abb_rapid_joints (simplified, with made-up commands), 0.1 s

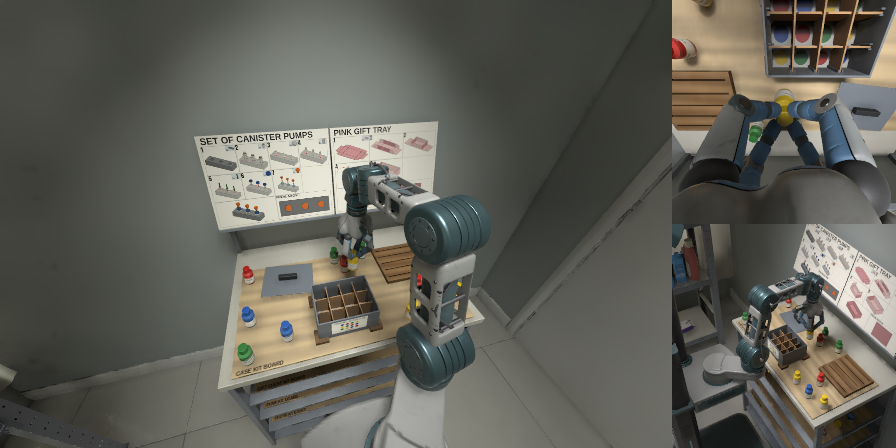R joints 37 -47 7 98 0 74 -36, 542 -37 183, 0 0 -100, 70 72 0, 18, tips 0 -18 156, 19 0 156, 0 19 157, -18 0 157. Torso joints 578. Base. Camera 25 143 704, 78 -18 -60, -22 -97 0
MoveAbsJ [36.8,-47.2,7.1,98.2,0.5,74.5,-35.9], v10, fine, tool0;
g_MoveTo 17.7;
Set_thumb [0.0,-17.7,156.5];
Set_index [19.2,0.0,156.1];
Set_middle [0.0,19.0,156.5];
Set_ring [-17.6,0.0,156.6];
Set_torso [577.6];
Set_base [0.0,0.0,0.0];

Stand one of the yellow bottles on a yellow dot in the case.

MoveAbsJ [34.3,-50.9,1.1,102.9,0.4,75.9,-29.6], v300, fine, tool0;
g_MoveTo 3.2;
Set_thumb [0.0,-7.7,151.5];
Set_index [2.8,0.0,148.2];
Set_middle [0.0,2.0,147.6];
Set_ring [-1.1,0.0,147.6];
